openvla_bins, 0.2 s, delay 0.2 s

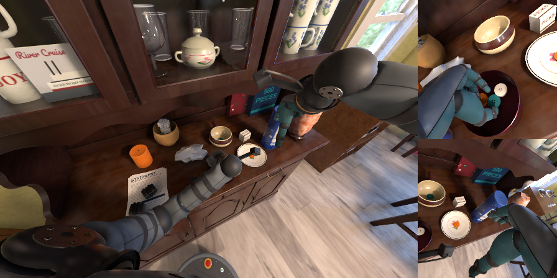R 202 -28 402, 0 69 72, 33 -68 65, 96, tips 15 -12 123, 21 106 124, 4 106 125, -13 107 122, -28 104 102. L 61 125 609, 15 64 76, 41 66 -63, 18, tips 15 -24 125, 16 -70 126, 6 -43 74, -10 -40 66, -21 -39 59. Camera 559, 0 -69 -72

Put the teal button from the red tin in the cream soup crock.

128 128 128 128 128 128 255 128 128 128 128 128 128 128 128 128 128 128 128 128 128 128 128 131 131 128 128 128 48 128 128 128 128 128 128 128 128 128 128 128 128 128 128 128
